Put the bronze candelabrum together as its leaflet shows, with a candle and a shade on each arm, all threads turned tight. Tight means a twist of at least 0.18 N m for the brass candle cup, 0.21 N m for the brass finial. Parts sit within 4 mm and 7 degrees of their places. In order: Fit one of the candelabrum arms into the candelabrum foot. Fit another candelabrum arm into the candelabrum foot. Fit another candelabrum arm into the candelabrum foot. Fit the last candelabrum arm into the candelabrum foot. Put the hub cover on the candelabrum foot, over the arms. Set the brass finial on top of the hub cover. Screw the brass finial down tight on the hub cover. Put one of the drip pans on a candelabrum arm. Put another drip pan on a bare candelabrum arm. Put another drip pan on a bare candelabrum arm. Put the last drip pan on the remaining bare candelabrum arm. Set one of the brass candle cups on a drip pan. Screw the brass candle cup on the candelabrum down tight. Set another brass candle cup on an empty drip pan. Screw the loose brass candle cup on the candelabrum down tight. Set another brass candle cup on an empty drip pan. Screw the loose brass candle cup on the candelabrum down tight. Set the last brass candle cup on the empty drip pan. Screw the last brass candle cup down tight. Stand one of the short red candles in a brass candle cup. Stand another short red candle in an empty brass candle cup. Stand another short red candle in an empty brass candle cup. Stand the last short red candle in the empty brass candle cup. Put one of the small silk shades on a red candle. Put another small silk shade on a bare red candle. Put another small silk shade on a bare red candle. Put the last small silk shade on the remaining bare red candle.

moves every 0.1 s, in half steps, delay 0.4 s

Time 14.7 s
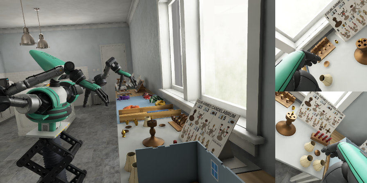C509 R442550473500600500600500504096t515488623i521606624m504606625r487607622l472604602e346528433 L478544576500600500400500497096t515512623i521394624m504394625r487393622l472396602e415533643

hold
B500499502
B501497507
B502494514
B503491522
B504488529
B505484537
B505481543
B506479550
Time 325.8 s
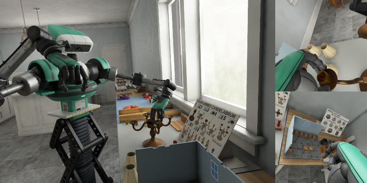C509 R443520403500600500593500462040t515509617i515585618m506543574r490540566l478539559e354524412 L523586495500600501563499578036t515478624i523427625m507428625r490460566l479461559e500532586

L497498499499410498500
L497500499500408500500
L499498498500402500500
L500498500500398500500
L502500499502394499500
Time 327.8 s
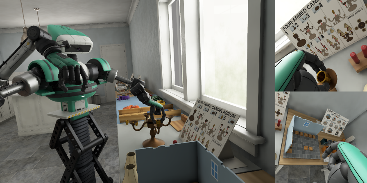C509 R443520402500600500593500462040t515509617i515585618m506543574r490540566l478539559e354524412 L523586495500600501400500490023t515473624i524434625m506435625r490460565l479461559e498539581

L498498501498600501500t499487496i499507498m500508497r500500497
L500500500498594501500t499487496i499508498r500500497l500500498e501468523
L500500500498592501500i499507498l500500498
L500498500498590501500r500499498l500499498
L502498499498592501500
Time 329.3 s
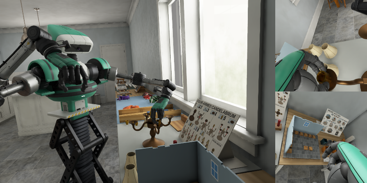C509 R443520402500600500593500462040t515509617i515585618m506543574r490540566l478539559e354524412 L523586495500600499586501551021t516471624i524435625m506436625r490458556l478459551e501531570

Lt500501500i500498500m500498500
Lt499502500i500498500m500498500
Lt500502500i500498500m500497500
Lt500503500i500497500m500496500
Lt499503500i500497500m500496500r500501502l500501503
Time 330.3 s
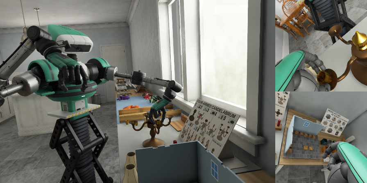C509 R443520402500600500593500462040t515509617i515585618m506543574r490540566l478539559e354524412 L523586495500600500600500505033t516477624i524429625m506429625r490459559l478459553e499528558

L501500504500404500500r500500502l500500502
L501498504500392500500r500500502
L499498503500390500500r500500502e496502618
L500498500498390501500
L498498501497392499500
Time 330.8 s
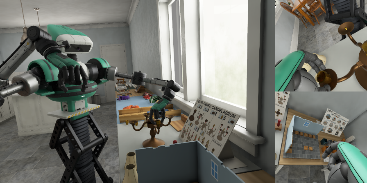C509 R443520402500600500593500462040t515509617i515585618m506543574r490540566l478539559e354524412 L523587495500600500589499545035t515478624i524428625m506428625r490460564l478461558e501530571

L498498501497400499500
L497498499497406499500
L497498499498410501500
L497498499498412501500
L497500499500410500500
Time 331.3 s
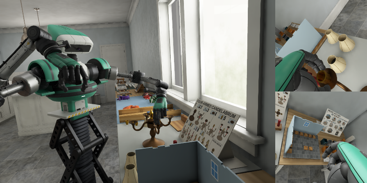C509 R443520402500600500593500462040t515509617i515585618m506543574r490540566l478539559e354524412 L523587496500600501514499599035t515478624i524428625m506428625r490460566l478461559e499528596

L500500500500406500500
L500498500500400500500
L502498499502394499500
L502500499502390499500e510528424
L501500497502390499500
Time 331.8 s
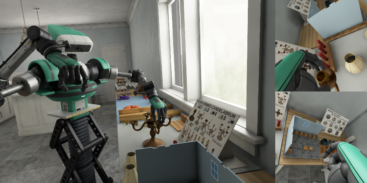C509 R443520402500600500593500462040t515509617i515585618m506543574r490540566l478539559e354524412 L523587496499600500438499579035t515478624i524428625m506428625r490460566l478461559e497529600

L502500499502394499500t500496500i500504500m500504500
L500502500503402501500i500505500
L498500501503420501500m500505500e494518422
L498500501503450501500t499497500i500505500m500505500
L498500501503478501500t499497500
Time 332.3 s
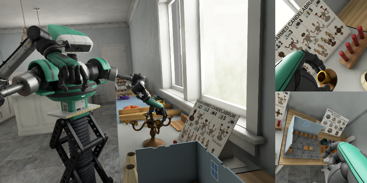C509 R443520402500600500593500462040t515509617i515585618m506543574r490540566l478539559e354524412 L523586495500600498400500496034t516478624i524429625m506429625r490460566l478461559e499536581

L498500501503498501500t500497500m501500500
L498500501503524501500t501497499m500502499
L498500501500564500500t501491498i499505499m500506498r500500498l501500498
L498500501498596501500t501485496i498508498m500509497r500500497
L499500503498608501500i498508497m500508497r500500497l501500497e504466598
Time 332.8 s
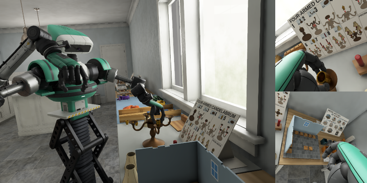C509 R443520402500600500593500462040t515509617i515585618m506543574r490540566l478539559e354524412 L523586495500600500409500458024t515474624i524434626m506434626r490460566l478461559e498539571

L499500503500610500500t500484496i499510497m500509497r500500497
L498500501500610500500r500500497l500500498
L498500501498608501500i499509498r500500497l500500498
L498500501498602501500t499486496r500500497l500500498e493470548
L499500503498596501500t500487497i499508498m499508497r500499497l500499498
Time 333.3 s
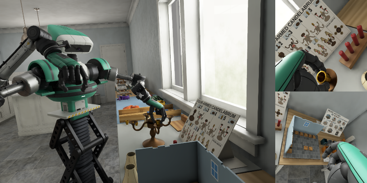C509 R443520402500600500593500462040t515509617i515585618m506543574r490540566l478539559e354524412 L523587495500600500406500534022t516472624i524435625m506435625r490460562l479461556e499533590

L501500502498590501500t500489497i499507498m499507498l500499498e503476508
L501500502498586501500t500490497r500499498l500499498
L503500501498586501500t500491498i499506498m500506498r500499498
L503500501499590503500l500499499
L503500501501594502500t500491498r499499499
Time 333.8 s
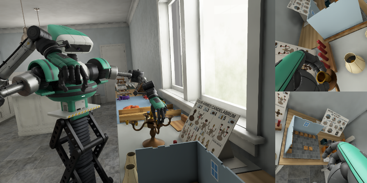C509 R443520402500600500593500462040t515509617i515585618m506543574r490540566l478539559e354524412 L523587495501600501468499595022t515472624i524435626m506435625r490459558l479460553e498526600

L503500501500602500500r499498499
L501500502498608501500
L500500500499610503500e510500388
L502500499501608502500
L500500500503598501500e498482384
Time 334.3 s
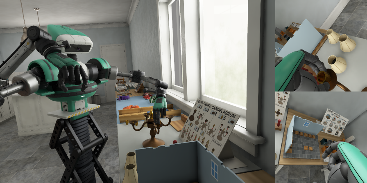C509 R443520402500600500593500462040t515509617i515585618m506543574r490540566l478539559e354524412 L523587495501600500547499588022t516472624i524435625m506435625r490458556l478458551e500529589

L500498500503584501500t499493498i499505499m500504498
L501498502503556501500t500498500i500501500m500501500
L501500502501530502500t500501500i500499500m500499500
L500498500500512500500t500501500i500499500m500499500
Lt500502500i500498500m500498500
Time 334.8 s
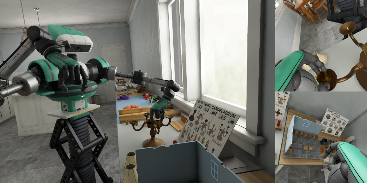C509 R443520402500600500593500462040t515509617i515585618m506543574r490540566l478539559e354524412 L523587495500600500598500518022t516472624i524435625m506435625r490457556l478458551e501527562

Lt500503500i500498500m500498500
L500500500t500505500i500495500m500495500r500501502l500501501
Lt499504500r500502504l501502503
Li499497500r501503505l501502505
Lr500501506l500500504
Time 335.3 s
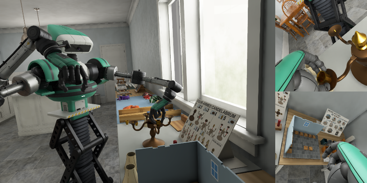C509 R443520402500600500593500462040t515509617i515585618m506543574r490540566l478539559e354524412 L523586495500600500600500505028t516475624i524432626m506432626r490457556l478458551e500527558

L498500501500492500500l500500502
L498500501500478500500r500500504l500500502
L500500500500444500500r500500502
L501500502500412500500r500500502l500500502e513506597
L501500504500396500500
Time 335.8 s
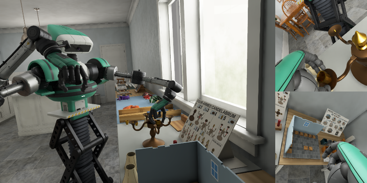C509 R443520402500600500593500462040t515509617i515585618m506543574r490540566l478539559e354524412 L523587495500600500600500507036t516479624i524428626m506428626r490459563l478460556e500527558

L499498503498392501500l501500501
L498498501498392501500e491494611
L498498501498394501500m501500500l501500501
L498498501497402499500l500501501
L497498499497408499500
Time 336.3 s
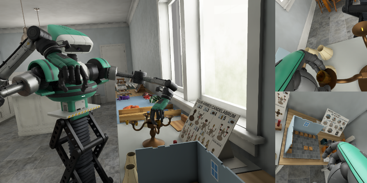C509 R443520402500600500593500462040t515509617i515585618m506543574r490540566l478539559e354524412 L523587495501600501570499571036t516479624i524427626m506428626r490459566l478460559e501528581

L497498499498412501500
L496500501498416501500e492498524
L497500499500416500500e489530512
L500500500500408500500e488552496
L500500500500398500500
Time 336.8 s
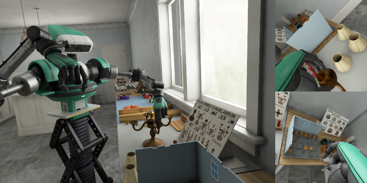C509 R443520402500600500593500462040t515509617i515585618m506543574r490540566l478539559e354524412 L523587495500600501491499600036t516479624i524427626m507428626r490459566l478461560e499524599

L502500499502392499500
L502500499502390499500
L502500499502392499500e507530416
L500500500502394499500t499497500i500504500m500504500e507518409
L500500500503402501500t499495500i500506500m500506500
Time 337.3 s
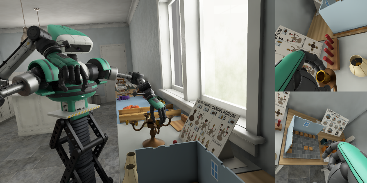C509 R443520402500600500593500462040t515509617i515585618m506543574r490540566l478539559e354524412 L523587496499600500420500559036t516479624i524427626m507428626r490459566l478461560e497533596

L500500500503416501500t500495500i500506500m500506500
L498500501504444499500t500496500i500505500m500505500
L498500501504472499500t500496500m500501500
L498500501503494501500t500497499i500502499m499503498
L498500501501518502500t501492497i499504498m499505497r500500497l501499498
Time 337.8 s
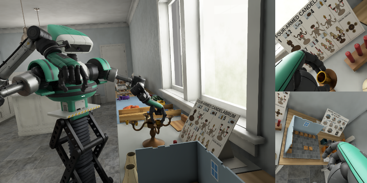C509 R443520402500600500593500462040t515509617i515585618m506543574r490540566l478539559e354524412 L523586495500600498403500476026t515475624i524433626m507433626r490459566l478461560e498540576

L498500501500556500500t501491498i499505499m500506498e510480551
L498500501500588500500t501491498i499505499r500500497l501500497
L499500503498604501500i499506499r500500497l501500497
L498500501499606503500t500489497i499506498m500506498
L498500501498606501500t500488497i499507498r500500497l500500498e493468581
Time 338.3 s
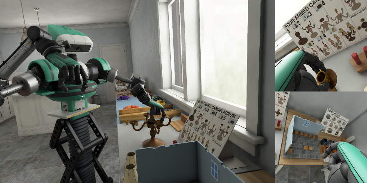C509 R443520402500600500593500462040t515509617i515585618m506543574r490540566l478539559e354524412 L523587495500600500402500481022t515472624i523435625m506435625r490459564l479460558e498539576

L498500501498606501500t500487497l500500498
L498500501498602501500t500488497r500499497l500500498
L498500501498596501500l500499498e500468526
L501500502498590501500
L503500501498586501500t500490497r499499498l500499498
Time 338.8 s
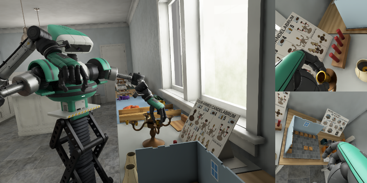C509 R443520402500600500593500462040t515509617i515585618m506543574r490540566l478539559e354524412 L523587495500600501426499568021t516472624i523435625m506435625r490460560l479461554e497532597

L503500501498586501500i499506498
L503500501500590500500t500491497m500505498r500499499l500499499
L502500499500596500500r500499499
L502500499501602502500t499489497i499507498m500506498
L502500499501606502500t499487497i499508498
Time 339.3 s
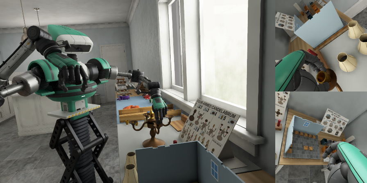C509 R443520402500600500593500462040t515509617i515585618m506543574r490540566l478539559e354524412 L523587495500600500499500600022t515472624i523435625m506435625r490458557l478459551e498528598

L500500500501608502500t499486497m500507498r500499500e510498391
L500500500501606502500t499486496
L500498500501598502500e497480387
L500498500503584501500t499491497i499506498m500505498
L500498500503556501500t500497500i500502500m500501500
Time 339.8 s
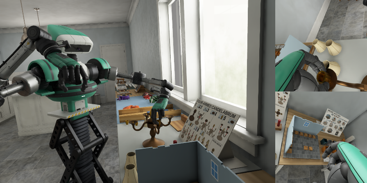C509 R443520402500600500593500462040t515509617i515585618m506543574r490540566l478539559e354524412 L523587495501600499578500563021t516471624i524435625m507435625r490457556l478458551e501531578

L500498500503530501500t500501500i500499500m500499500
Lt500501500i500499500m500499500
Lt499502500i500498500m500498500
L498500501t500502500i500498500m500498500
L498500501500502500500t500505500i500495500m500494500r500501502l500501501
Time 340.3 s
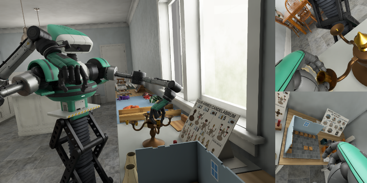C509 R443520402500600500593500462040t515509617i515585618m506543574r490540566l478539559e354524412 L523587495500600499600500506023t516472624i524434626m507434626r490457556l478458551e500527558

Lt499504500r500502503l500501503
Lr500503504
L500500500500498500500m500499500r500501506l501501506
L500498500500492500500r500500504
L500498500500478500500t500501501r500500502l500500503
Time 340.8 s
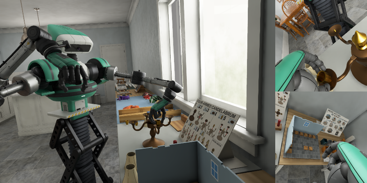C509 R443520402500600500593500462040t515509617i515585618m506543574r490540566l478539559e354524412 L523587495500600500600500504034t516477624i524428626m507428626r490458558l478459552e499527558

L500500500500446500500r500500502l500500502e512504559
L499500503500414500500t500501500
L501500504500398500500r500500502
L499496503498394501500
L499498503498394501500e494494607
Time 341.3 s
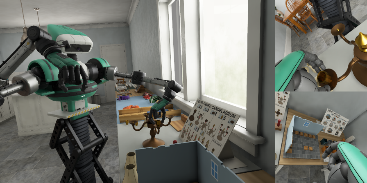C509 R443520402500600500593500462040t515509617i515585618m506543574r490540566l478539559e354524412 L523587495500600500597500523036t515479625i524428626m507427626r490459564l478460558e501528563

L498498501498396501500r500500501
L498498501497402499500
L497498499497406499500
L497498499498412501500
L497498499498416501500
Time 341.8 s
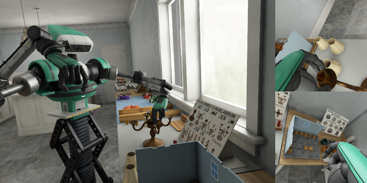C509 R443520402500600500593500462040t515509617i515585618m506543574r490540566l478539559e354524412 L523587496500600501541499591037t515479624i524428626m507427626r490459566l478460559e500528590

L497500499500414500500e490522514
L499500498500408500500
L500500500500402500500
L502498499502398499500
L502500499502394499500
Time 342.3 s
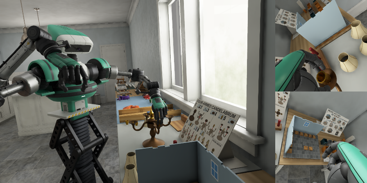C509 R443520402500600500593500462040t515509617i515585618m506543574r490540566l478539559e354524412 L523587496500600500464500593037t515479624i524428626m507427626r490459566l478460559e497527600

L502500499502394499500
L500500500502396499500t500496500i500505500m500505500
L500502500503404501500t500495500i500506500m500506500
L498502501503418501500t500495500i500506500m500506500e496520421
L498500501503446501500t500496500i500505500m500505500
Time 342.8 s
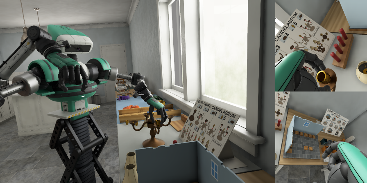C509 R443520402500600500593500462040t515509617i515585618m506543574r490540566l478539559e354524412 L523586495500600499404500529037t515479624i524427626m507427626r490459566l478460559e498535589

L498500501503474501500t500496500
L499500503503498501500t500498499i499502499m500503498
L498500501503520501500t501492497i499505498m499505497r500500498l501500498
L498500501500556500500t501488497i499507498m499507497r500500497
L499500503498586501500t501486497i499508498m499507498r500500497l501500497
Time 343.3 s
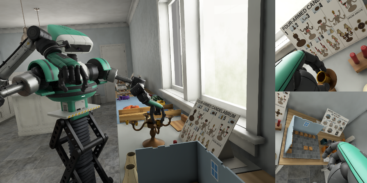C509 R443520402500600500593500462040t515509617i515585618m506543574r490540566l478539559e354524412 L523586495500600499404500471024t515473625i524435626m507434626r490459566l478460559e498540574

L499500503498598501500t501486497m500507498r500500497e502468590
L499500503500600500500t500485496i498509498m500508498r500500497l500500498
L498500501500602500500t499487497i499508498m500507498r500500497l500500498
L500500500498602501500t499489497r500500497l500500498
L501500502498598501500t499491497i499507498m500506498r500500497l500499498
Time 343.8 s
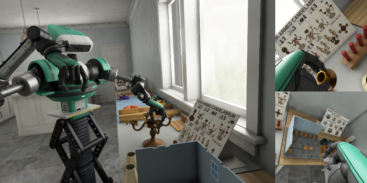C509 R443520402500600500593500462040t515509617i515585618m506543574r490540566l478539559e354524412 L523587495500600500403500522021t516471624i524436625m506435625r490460563l479460556e498536587

L501500502498596501500t499492498i499505499m500505498l500499498e501470523
L501500502498592501500t499493498r500499498l500499498
L503500501498588501500m501504498l500499498
L503500501498590501500
L503500501498594501500t499492498m500504499r499499499
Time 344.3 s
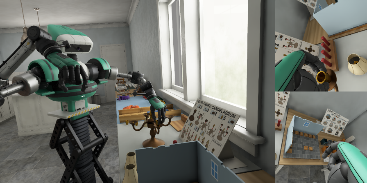C509 R443520402500600500593500462040t515509617i515585618m506543574r490540566l478539559e354524412 L523587495500600501456499590021t515472624i524436626m506435625r490460558l479459553e497529600

L503500501498598501500
L502500499500600500500
L502500499501602502500t498491498i499506498r500498499e513502403
L502500499501602502500
L502500499501598502500
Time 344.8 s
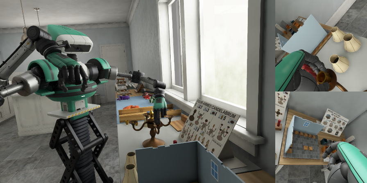C509 R443520402500600500593500462040t515509617i515585618m506543574r490540566l478539559e354524412 L523587495501600500536500593022t516472624i524436626m506435625r490458557l478458551e499530592

L499500498500590500500t498493498i499506498e498484398
L500498500500568500500t499497499i500503499m500502499
L500498500503540501500t499500500i500500501m500499500
L499498503503518501500t498501500i500499500m500498500
L499498503t499501500i500499500m500497501
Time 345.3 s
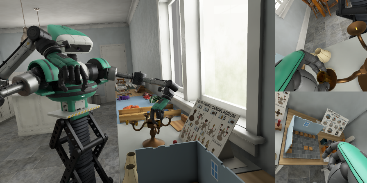C509 R443520402500600500593500462040t515509617i515585618m506543574r490540566l478539559e354524412 L523587495500600499594500534021t517472624i524435625m506436625r490457556l478458551e501529567

Lt499502500i500498499m500497500
L500500500t500503500i500497500m500496500
Lt499505500i500495500m500495500r500501502l500501504
Lt499503500r500503504l500501503
Li499498500r500502504l501502506
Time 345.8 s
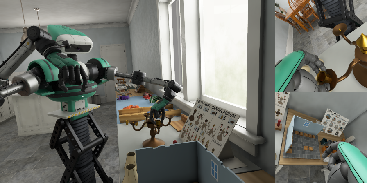C509 R443520402500600500593500462040t515509617i515585618m506543574r490540566l478539559e354524412 L523587495500600500599500516027t516474624i524432626m506433626r490457556l478458551e500528561

L500500500500496500500r500501506l500501503
L500500500500488500500r500501505l500500503
L501500502500476500500m501500499r500501505l500500502
L499500503500464500500t500499500i500502499m501502499r500500503l501501503
L498500501500446500500t500493500i500508500m500508500
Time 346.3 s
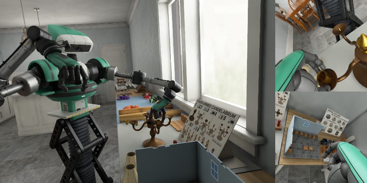C509 R443520402500600500593500462040t515509617i515585618m506543574r490540566l478539559e354524412 L523587495500600500599500516035t515478624i524428626m506428626r490459561l478461556e500528561

L498498501498430501500t500488500i500512500m500511500e505502580
L501498502498438501500t500498500i500501500m500501500
L501498502498462501500t501489497i499504498m500503498r500500498l500499498
L500500500499482498500t504478492i498510496m499510495r500500497l501500497
Lt504472489i498515495m499514494r500500497l501500497
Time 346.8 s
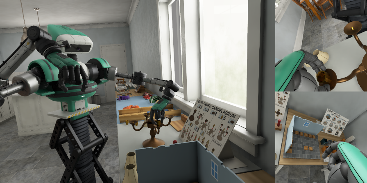C509 R443520402500600500593500462040t515509617i515585618m506543574r490540566l478539559e354524412 L523587495500600501585500553023t515473625i524434626m506435626r490460566l479461560e501530573

L499498498t504480494i499511497m499510496r500500497l501500497
L499498498500502500500t504478492i498512496m500511495r500500497
L500498500500526500500t505475490i498513495m500512495r500500497l500500498
L500498500500558500500t505473489i498514495r500500497l500500498
L499498498500580500500t504478492i498512496m500510496l500499498
